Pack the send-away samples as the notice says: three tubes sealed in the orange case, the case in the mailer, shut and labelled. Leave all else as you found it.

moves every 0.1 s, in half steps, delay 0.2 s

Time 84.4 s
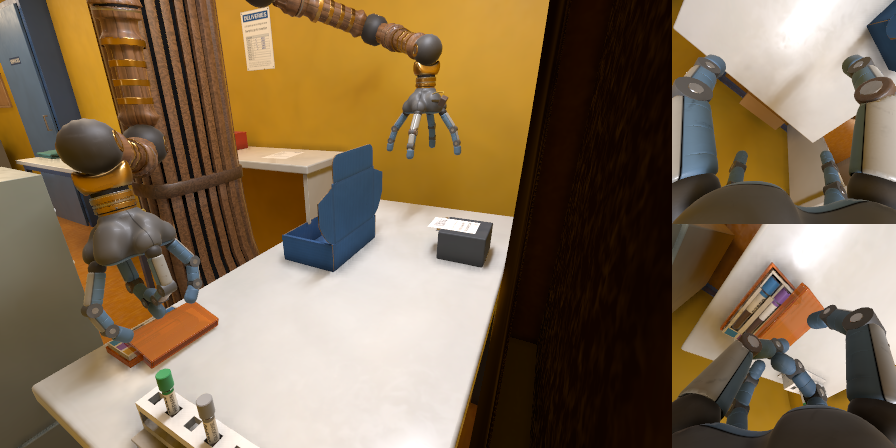C521 R422584371521597488583476450000t500497674i556501678m500492638r442500679e372527477 L568544524500600500448500415196t500610679i610500679m500390679r390500679e538445620

Rt500490500i517499501m500493498r483500501
hold
Rt500474511i517500501m500493498r483500501
Rt500474510i517500499m500495500r483500499
Rt500473509i514500500m500497502
Rt500472506i511500500m500499503
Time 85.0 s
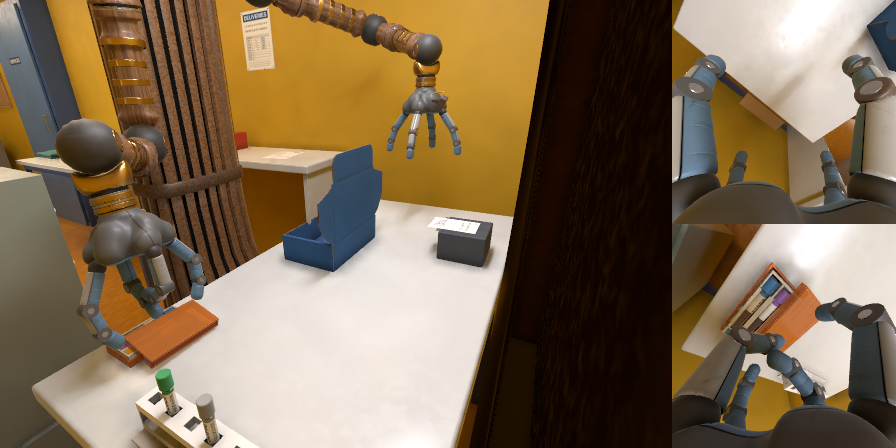C521 R422584371521597488583476450000t500483677i572500679m500486637r426500680e372527477 L568544524500600500448500415196t500610679i610500679m500390679r390500679e538445620

Rt500472505m500500505
Rt500472504m500501505
Rt500472502m500501505
Rt500471499m500501505
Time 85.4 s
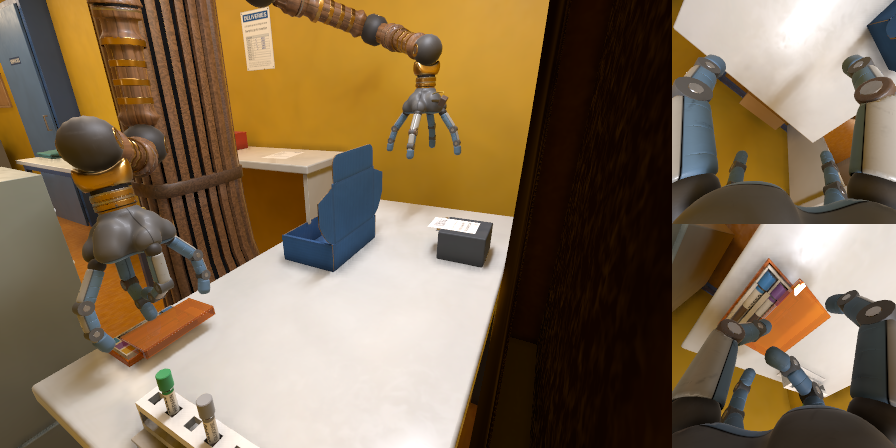C521 R422582370520597487583476450005t500459685i586500679m500483640r414500679e372527476 L568544525500600500448500415196t500610679i610500679m500390679r390500679e538445620

Rt500471497m500501505
Rt500472495m500502505
Rt500472493m500502505
Rt500479494m500502505
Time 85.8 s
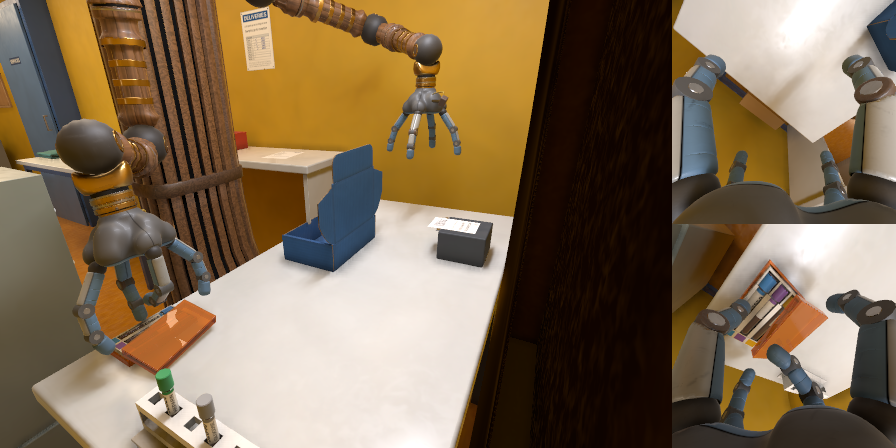C521 R422584371520597488583476449047t500418687i587500679m500485647r413500679e372527477 L568544524500600500448500415196t500610679i610500679m500390679r390500679e538445620

Rt500485495m500502505
R501500498503500504500t500492497m500502505
R507502499508500511500m500502505
R514504498513498520500m500502505
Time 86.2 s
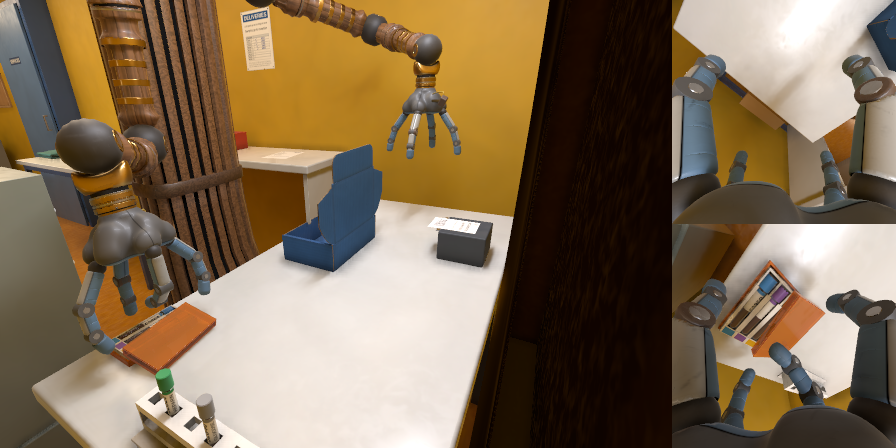C521 R422584371521597488583476450079t500389679i587500679m500487653r413500679e372527477 L568544524500600500448500415196t500610679i610500679m500390679r390500679e538445620

R519504498517498529500m500503505
R520502496519498534500m500503505
R520502496518498531500m500503504
R516502499516498526500m500502503
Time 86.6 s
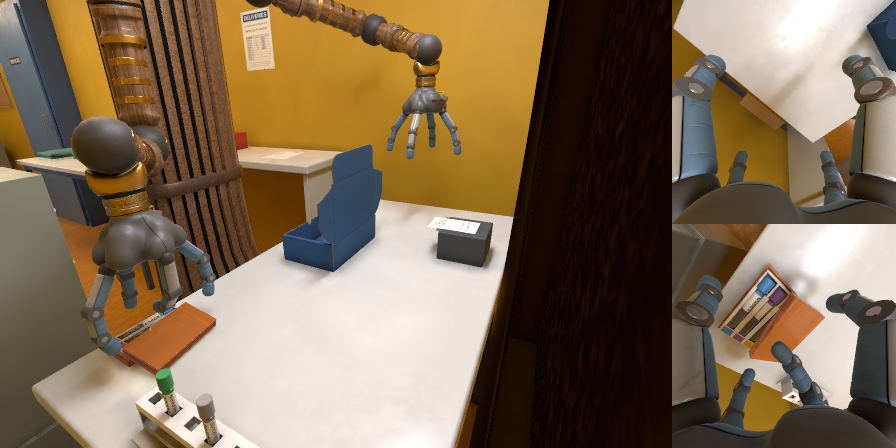C521 R424585371507600496586492449086t500385678i587500679m500490660r413500679e378527468 L568544524500600500448500415196t500610679i610500679m500390679r390500679e538445620

R509500500511498519500
R504498500505498512500
hold
hold
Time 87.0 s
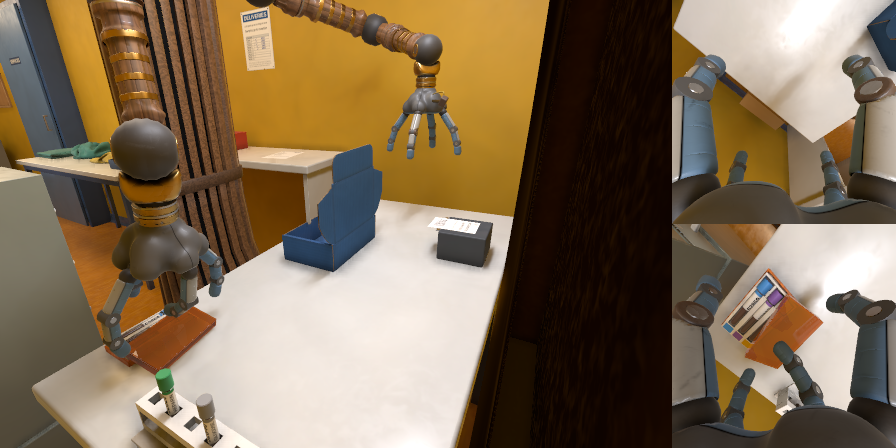C521 R427585371487599508586515451088t500385678i587500679m500493664r413500679e387525457 L568544524500600500448500415196t500610679i610500679m500390679r390500679e538445620

hold
hold
hold
R497504496503496504500
R498508495505490507500
